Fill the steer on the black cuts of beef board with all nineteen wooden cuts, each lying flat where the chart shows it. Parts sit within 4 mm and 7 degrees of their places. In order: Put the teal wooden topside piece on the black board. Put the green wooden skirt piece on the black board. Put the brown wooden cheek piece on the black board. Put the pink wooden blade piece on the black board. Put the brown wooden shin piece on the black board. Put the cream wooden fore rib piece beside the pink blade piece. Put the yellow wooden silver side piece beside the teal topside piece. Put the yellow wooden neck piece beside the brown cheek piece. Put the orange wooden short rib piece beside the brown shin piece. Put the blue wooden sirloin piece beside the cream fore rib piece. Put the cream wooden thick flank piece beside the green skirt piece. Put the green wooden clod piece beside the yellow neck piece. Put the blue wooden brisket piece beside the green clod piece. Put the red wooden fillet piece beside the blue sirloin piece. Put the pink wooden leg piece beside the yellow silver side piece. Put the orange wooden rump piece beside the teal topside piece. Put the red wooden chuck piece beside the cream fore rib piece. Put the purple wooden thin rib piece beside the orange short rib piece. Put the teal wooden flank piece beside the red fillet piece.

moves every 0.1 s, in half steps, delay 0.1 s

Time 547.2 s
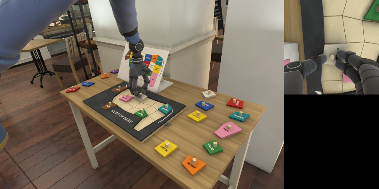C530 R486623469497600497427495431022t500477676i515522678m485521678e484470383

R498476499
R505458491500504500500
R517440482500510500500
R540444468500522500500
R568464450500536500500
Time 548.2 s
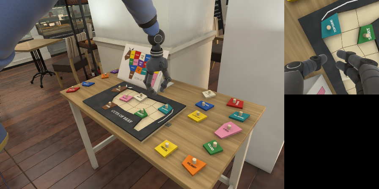C530 R513611451497600500404497473022t500477676i515522678m485522678e480464364

R601496425500554496500
R601496425500554496500
R602498423498554496500
R598498426498552496500
R592500432499548497500
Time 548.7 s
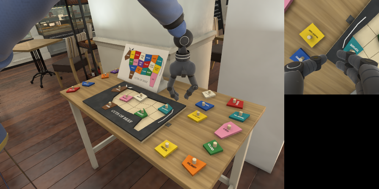C530 R543611429499600500403499526022t500477676i515522678m485522678e482469352

R576512443499540497500
R552532459499528497500
R528540477499516497500
R510534492
R501518498
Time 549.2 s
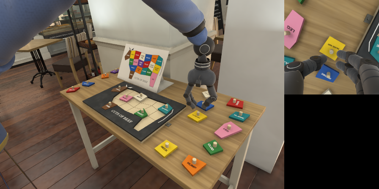C530 R555619420499600500412499547022t500477676i515522678m485522678e486476350

R498504499499500497500
hold
hold
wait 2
R497498501
hold
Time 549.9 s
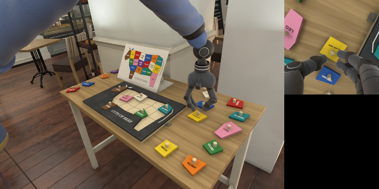C530 R556620420500600500412500547022t500477676i515522678m485522678e486476350

R497498501
hold
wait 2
R498502499t500504500i500494500m500495500
R498508499
R497516498t500504501i500494500m500495500
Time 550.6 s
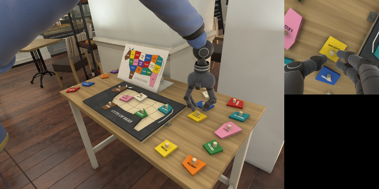C530 R555621421500600500412500547018t500479676i515519678m485520678e486477350

R497518498t500504501i500494500m500495500
R498516499t500505500i500494500m500495500
R498510499500500500500t500506500i500494500m500495500
Rt500506500i500497500m500495500
Rt500500499i500499499m500495500
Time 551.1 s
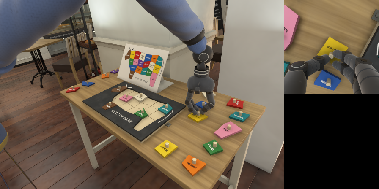C530 R555625420500600500412500547006t500484677i515513679m485513678e488479351

Rm500495500
Rt500505498i500494498m500499499
Rt500507498m500499498
Rm500500499
R497488501i500494498
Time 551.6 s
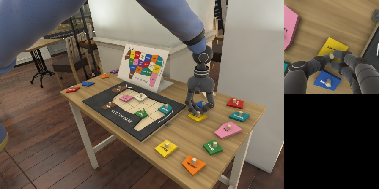C530 R555625420500600500412500547002t500486677i515513679m485508677e488479351

R497480501
R498468499
R498460499
R498462499
R498472499
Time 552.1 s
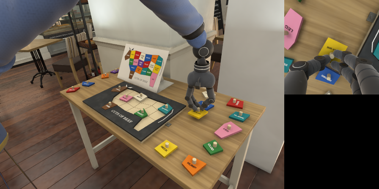C530 R555619421500600500412500547002t500486677i515513679m485508677e486476350

R498484499
hold
hold
R491490499
R481482500
R458474503
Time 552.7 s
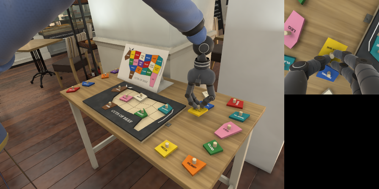C530 R555616421500600500412500547002t500486677i515513679m485508677e485474350

R433472507499500502500
R412478510500500504500
R400486512499500506500
R397494513499498506500
R398496511498498508500
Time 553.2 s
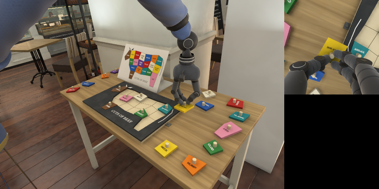C530 R537611423498600499412499547002t500486677i515513679m485508677e480468344

R400498512
R405500511500500507500
R422502509
R445508507
R470522503
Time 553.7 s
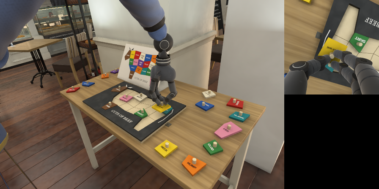C530 R513612426494600499412496546002t500486677i515513679m485508677e478466339

R487534502
R497530498
R498518499
R498506499t500504499i500492497
hold
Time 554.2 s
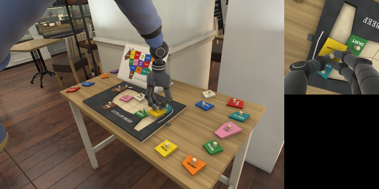C530 R509619426493600499412495546002t500486677i515513679m485508677e480470340

hold
R498502499
R497506498500498500500
R497510498
R498510499
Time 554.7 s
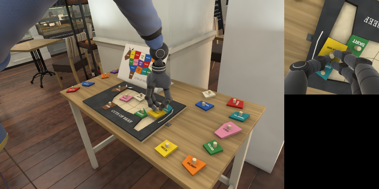C530 R509620426493600499411495546002t500486677i515513679m485508677e481471341

R498510499
R498508499
R498504499
hold
R498498499
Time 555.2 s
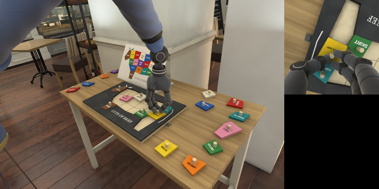C530 R509623426493600499411495546002t500486677i515513679m485508677e482472342

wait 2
Rt500502500i500496499
Rt500499500i500499500
Rt500498500i500502500m500502500
Rt500497500i500503500m500503500
Rt500496500i500504500m500505500
Rt500492499i500508499m500509500
Rt500489500m500510501
Rt500491500m500508501
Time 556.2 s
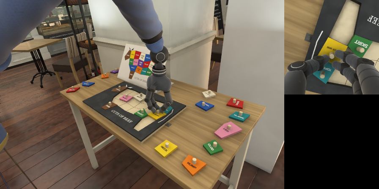C530 R509623426493600499411495546015t500480677i515519679m485515677e482472342

Rt500498500m500505501
hold
R498490499i500500499
R498476499t500501500m500501500
R498458492t500501500
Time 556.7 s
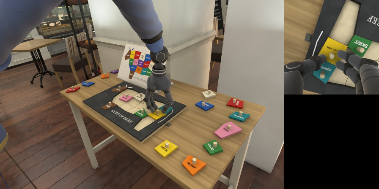C530 R509623426493600499411495546024t500475677i515523678m485521678e482472341

R499442478
R503446453501502498500
R506464424
R509484403499502497500
R511494392500500496500
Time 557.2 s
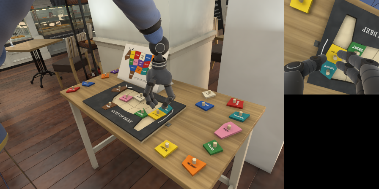C530 R510612417494600499412495546023t500476676i515523678m485522678e474464333

R510498387500500496500
R508496386500502496500
R509498391501502494500
R509500396
R506514415499500497500
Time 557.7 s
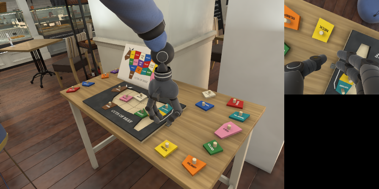C530 R513612386499600501412499547023t500476676i515523678m485522678e459457312

R504532442
R502542469
R500534488
R498518499
R496506502
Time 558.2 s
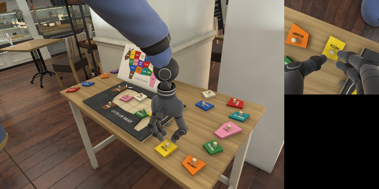C530 R515619374499600500412499547023t500476676i515523678m485522678e460460309

hold
hold
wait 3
R499496502
hold
hold
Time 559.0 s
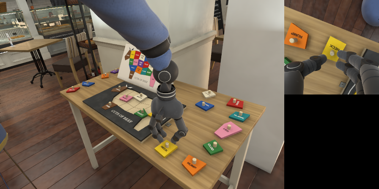C530 R514620374500600500412500547023t500476676i515523678m485522678e460460309

hold
R499504502t500505500i500496500m500495500
R496510502
R496516502t500505500m500495500
R497518501t500505500i500496500m500495500
R497516501t500505500i500496500m500495500
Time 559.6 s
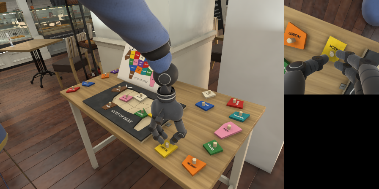C530 R514623375500600500412500547014t500482676i515519678m485517678e462462310

R497512501t500505500m500495500
Rt500505500i500496500m500495500
Rt500500501i500496500m500495500
Rt500499500i500501500m500495500
Rt500503498i500499499m500499499
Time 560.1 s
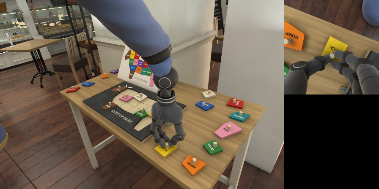C530 R514625375500600500412500547004t500486677i515515678m485510678e463463310

Rt500506498i500498499m500499499
Rt500505498
R499490502i500496499
R497480501t500503499
R497468501
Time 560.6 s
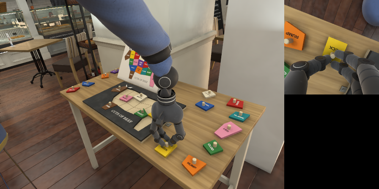C530 R514624375500600500412500547001t500488676i515516678m485508677e463463310

R497460501t500501500i500496499
R499462502
R499472502e497498498
R499486502t500502499
hold
